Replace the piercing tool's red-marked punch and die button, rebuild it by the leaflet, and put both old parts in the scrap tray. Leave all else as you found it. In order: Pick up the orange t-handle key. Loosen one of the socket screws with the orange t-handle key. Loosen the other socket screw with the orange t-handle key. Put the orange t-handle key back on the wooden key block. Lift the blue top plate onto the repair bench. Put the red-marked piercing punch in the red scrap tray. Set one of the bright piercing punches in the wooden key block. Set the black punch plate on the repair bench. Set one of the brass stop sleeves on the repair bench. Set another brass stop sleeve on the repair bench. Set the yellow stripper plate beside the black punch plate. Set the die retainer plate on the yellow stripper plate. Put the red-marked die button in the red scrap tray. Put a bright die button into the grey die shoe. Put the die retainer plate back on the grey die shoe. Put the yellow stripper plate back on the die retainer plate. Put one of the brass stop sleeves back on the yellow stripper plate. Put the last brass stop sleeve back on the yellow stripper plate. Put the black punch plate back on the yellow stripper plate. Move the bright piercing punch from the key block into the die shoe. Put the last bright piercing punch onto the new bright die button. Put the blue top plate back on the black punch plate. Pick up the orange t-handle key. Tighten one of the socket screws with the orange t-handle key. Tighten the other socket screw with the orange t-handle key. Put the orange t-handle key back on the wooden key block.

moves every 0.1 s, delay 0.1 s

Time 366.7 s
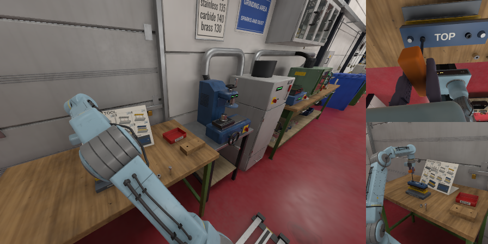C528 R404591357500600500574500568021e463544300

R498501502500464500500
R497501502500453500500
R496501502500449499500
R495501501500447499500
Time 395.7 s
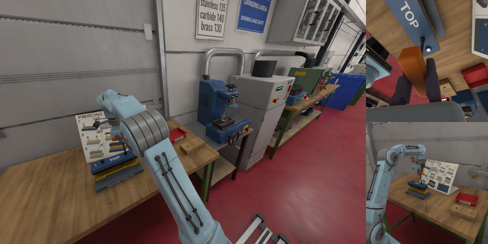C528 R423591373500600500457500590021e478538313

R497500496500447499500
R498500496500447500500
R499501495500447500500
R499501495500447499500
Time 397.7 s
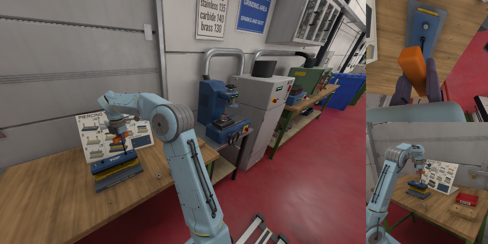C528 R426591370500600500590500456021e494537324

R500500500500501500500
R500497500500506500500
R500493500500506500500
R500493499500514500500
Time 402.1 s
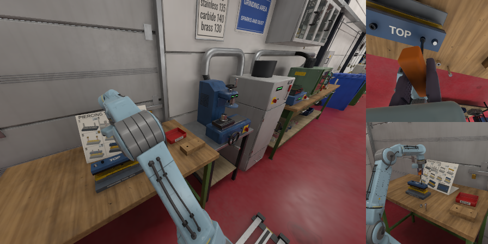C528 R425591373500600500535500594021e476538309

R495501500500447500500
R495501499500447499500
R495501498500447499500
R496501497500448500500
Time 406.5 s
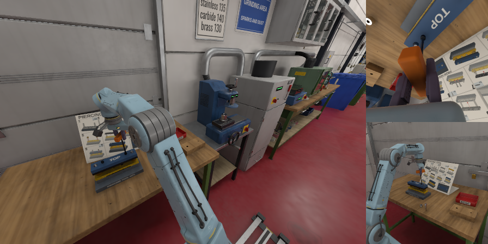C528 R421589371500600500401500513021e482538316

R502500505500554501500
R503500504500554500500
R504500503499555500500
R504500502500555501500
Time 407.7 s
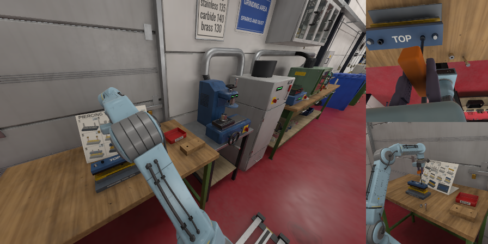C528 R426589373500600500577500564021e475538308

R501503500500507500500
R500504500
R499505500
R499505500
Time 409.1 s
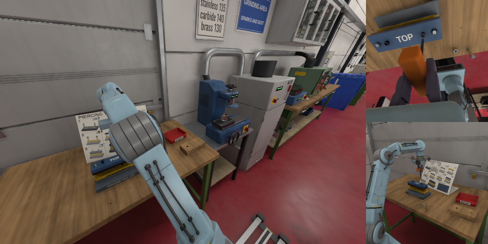C528 R426584373500600500583500556021e475538307

R500501500
hold
hold
hold
R500507500500501500500
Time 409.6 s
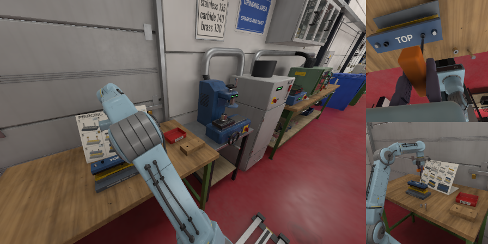C528 R426585373500600500583500556021e475538307

R500513500500502500500
R500514500
R500512500
R500507500
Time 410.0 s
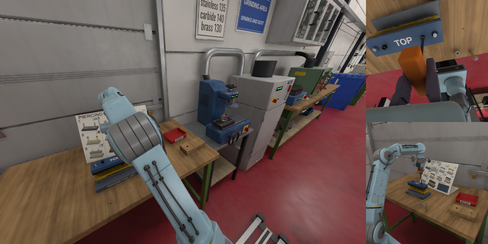C528 R426589373500600500584500555021e475538307

hold
hold
R499500501500490500500
R498500502500477500500
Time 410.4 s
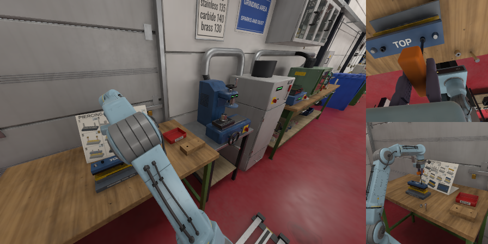C528 R426591372500600500584500555021e474538307

R497500502500462500500
R496500502500452500500
R496500502500448500500
R495500501500446499500
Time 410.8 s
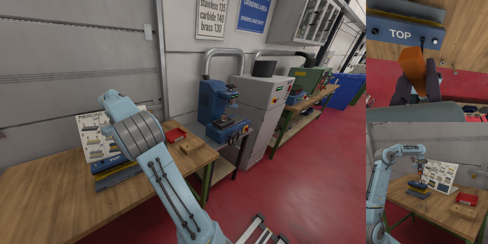C528 R425591373500600500545500589021e476538309

R495501499500446499500
R495501499500446500500
R496501498500445500500
R496501497500446499500
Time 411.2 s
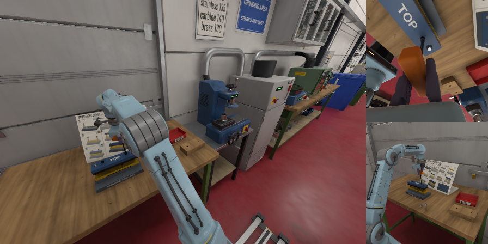C528 R423591373500600500465500594021e478538313

R497501496500446499500
R498501496500445499500
R499501495500446499500
R500501495500446499500
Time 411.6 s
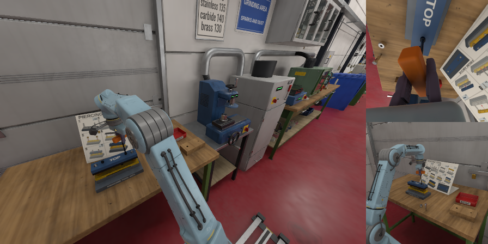C528 R421591372500600500408500538021e481538315

R501501495500446499500
R502501495500446499500
R503501496500446499500
R504501496500447499500
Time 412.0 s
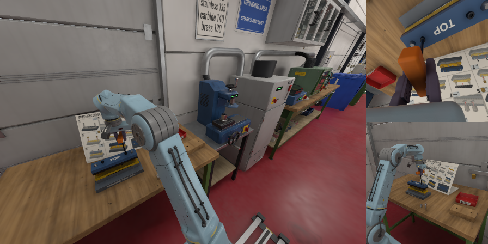C528 R421591370500600500405500468021e484537317

R504501497500449499500
R505501498501448499500
R505501499500449499500e511499507
R505501500500449499500
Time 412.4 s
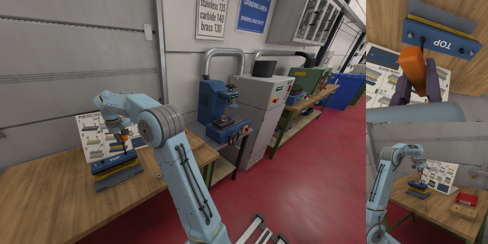C528 R423591368500600500466500406021e488536318

R505501501500449499500
R505501502500449500500
R504501503500452500500
R503501503500461500500
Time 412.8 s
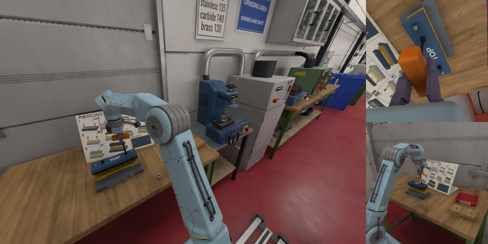C528 R425591368500600500542500409021e492536321

R502501502501474499500
hold
R500500500500501500500
R500500500500505500500
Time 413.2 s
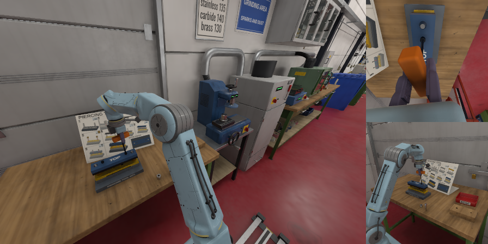C528 R426591369500600501575500434021e494536323

R500500500500503500500
hold
hold
R500492500
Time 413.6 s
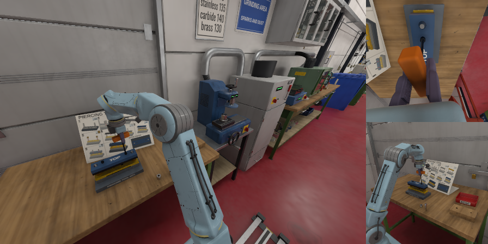C528 R426591369500600500572500431021e494536323

R504486502500502500500
R517488509500509500500
R532495518500516500500
R542502523500520500500
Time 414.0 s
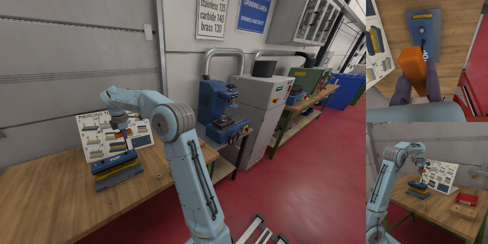C528 R431587372500600500565500424021e495535322

R545507524500522500500
R545509524500522500500
R545510524500522500500
R545511525500522500500
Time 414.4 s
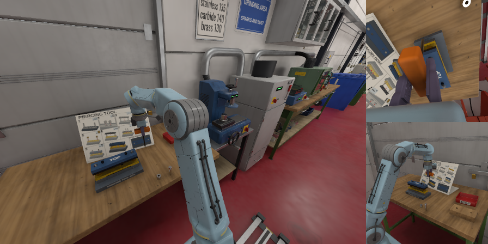C528 R448589381500600500541500409021e503533321

R545511525500522500500
R546510525500523500500
R546510524500523500500
R544511524500522500500
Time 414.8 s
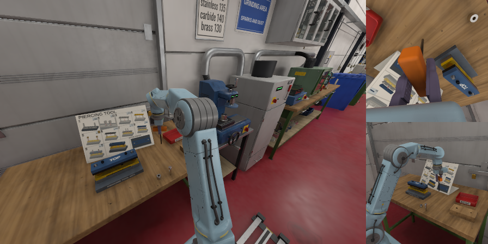C528 R470594394500600500504500400021e510532323

R545511524500522499500
R546510525500522500500
R545511524501522500500
R545511524501522500500
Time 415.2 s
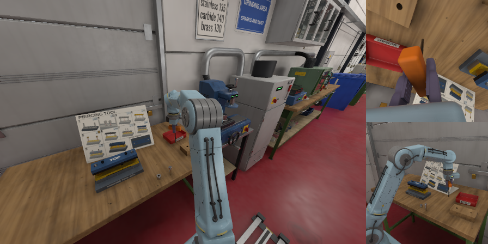C528 R490599405500600500470500405021e515534328

R545510524500522500500
R545510525500522500500
R544511524500522500500
R543510523500521500500
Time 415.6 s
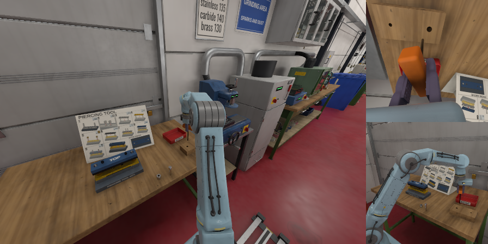C528 R509604416500600500440500420021e520538335

R538509521500519500500
R529507516500515499500
R519504510500509499500
R509501504501504500500
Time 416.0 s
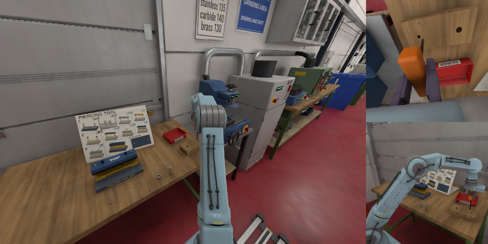C528 R524608424500600500422500438021e524545343

R503500501
R499500500500500500500
hold
R500501500
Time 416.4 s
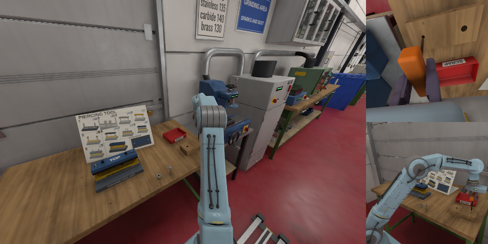C528 R525608425500600500420500440021e525545344

R500506500
R499512500e504502502
R499514500
R500512500
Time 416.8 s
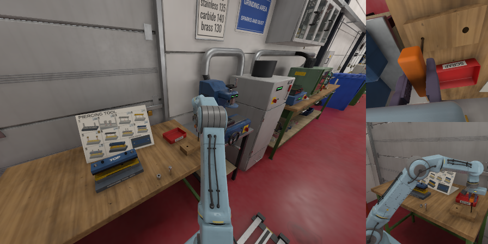C528 R525611425500600500420500440021e526546344

R500507500
R500503500
hold
hold
R500506500
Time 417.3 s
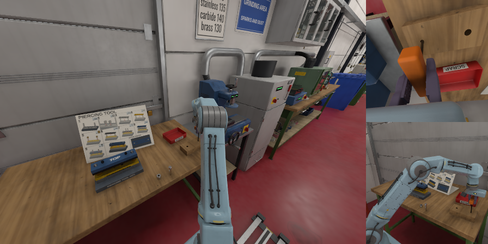C528 R525614425500600500420500440021e526546345

R500512500
R500514500
R500512500
R500507500
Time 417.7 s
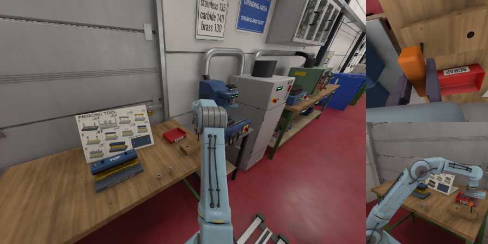C528 R525618425500600500420500440021e526547346

hold
R500500500
hold
R500500500500500500515
hold
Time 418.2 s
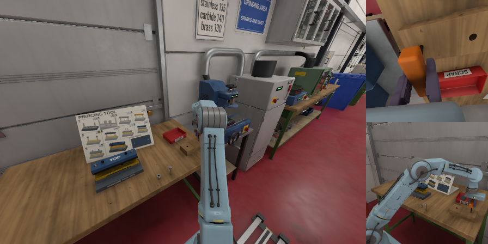C528 R525620425500600500420500440021e526547346

hold
hold
hold
hold
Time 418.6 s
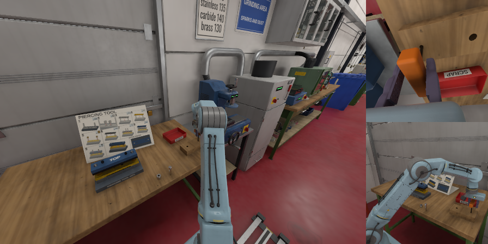C528 R525620425500600500420500440036e526547346

hold
hold
hold
hold
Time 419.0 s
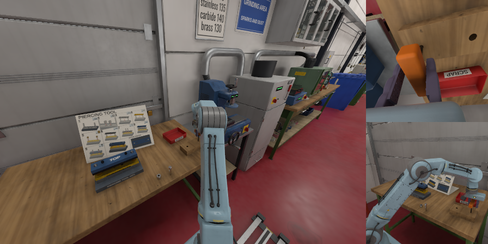C528 R525620425500600500420500440036e526547346

R498494499
R496485497
R496471497
R494464496500498500530
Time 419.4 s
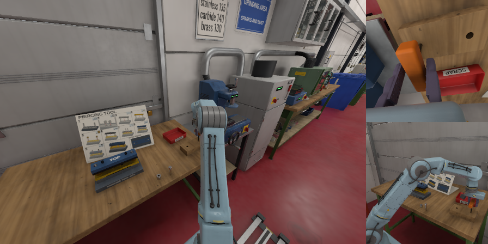C528 R524618425500600500420500440036e526546345

R480472488500492500500
R464485479500486500500
R457495475499483500500
R456499473500482500500
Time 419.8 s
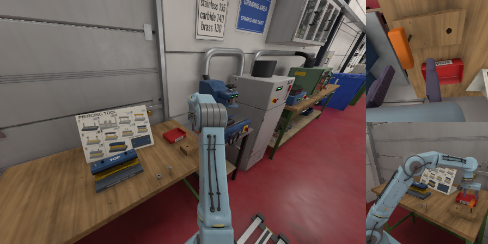C528 R516606419500600500427500431063e523541339

R456502473500482500500
R455501473500482500500
R457501475500482500500
R457501474500483500500
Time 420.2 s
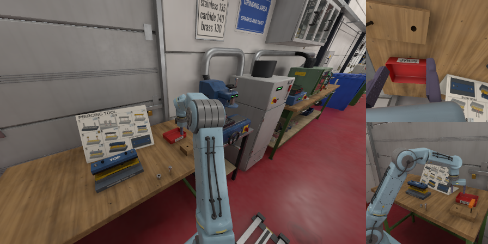C528 R497606407500600500449500414066e517535330

R457502474500483500500
R455501473499482500500
R455501473499482500500
R456501474500483500500
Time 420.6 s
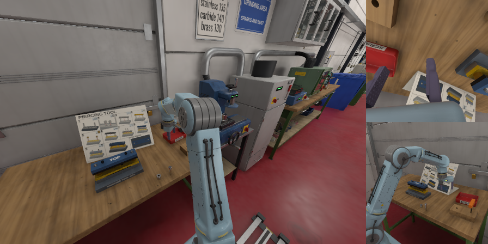C528 R478606395500600500474500403066e512533324

R457501474500482500500
R457501474500482500500
R456501474500482500500
R456501473500483500500
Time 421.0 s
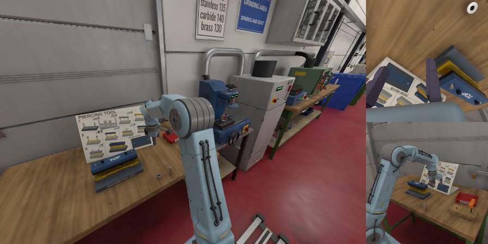C528 R459607383501600500501500400066e506532321

R456502474500483500500
R456501474500482501500
R456501473500482501500
R457501474500483500500
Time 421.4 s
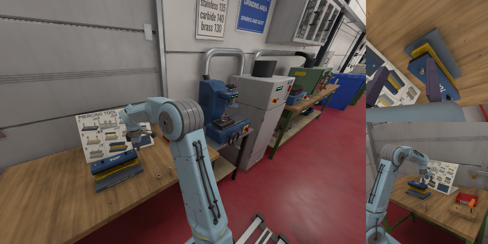C528 R442607373501600500524500403066e499533320

R458501475500484500500
R463502478500485500500
R472501483500488500500
R482501489500493500500
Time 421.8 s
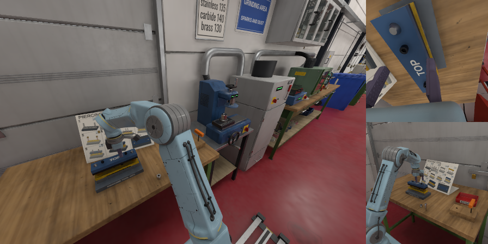C528 R424608361500600500548500412066e490536320

R492500494500497500500
hold
R500500501
R500500501
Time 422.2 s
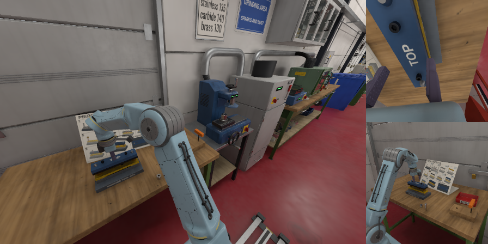C528 R417608357500600501557500418066e488537320

R500501500500500500497
R500504500
R500509501
R500516501499500500500
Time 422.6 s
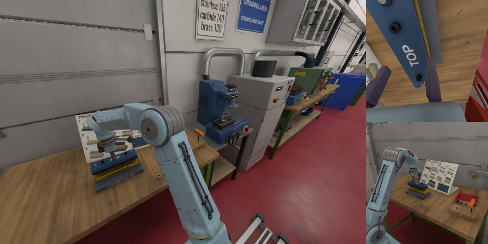C528 R417609357500600501557500418063e487538321

R500520501
R499518502
R499512502
R499506501
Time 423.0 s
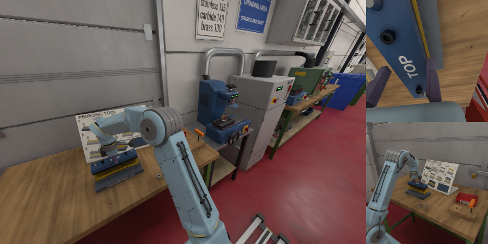C528 R417616358500600500557499418063e486539323

hold
hold
R500501501500500501460
R500501501501500501460
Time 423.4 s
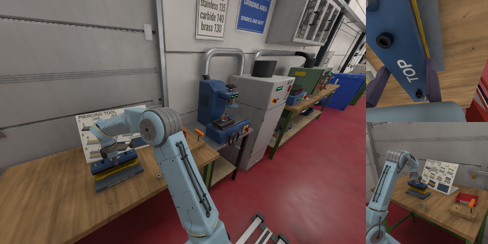C528 R417617358500600500557499418063e486540324

R500500501501500500460
R499500500500500500460
R499500500500500500490
R499500500500500500490
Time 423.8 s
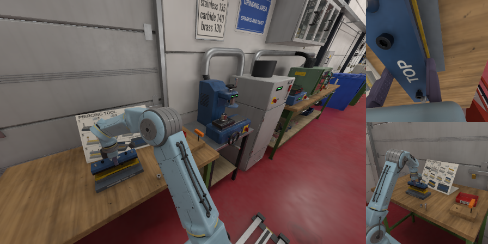C528 R417618358500600500557500418054e486540323

R500500500500500500490
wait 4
R499494500
R499488500
R500482500
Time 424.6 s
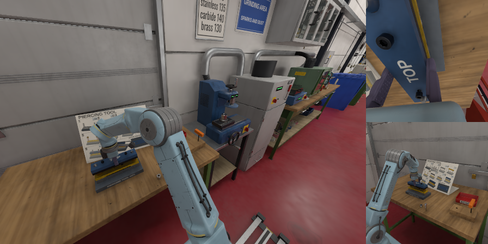C528 R417617358500600499557499418054e486540323

R500477500
R500471500
R498463496
R490467482
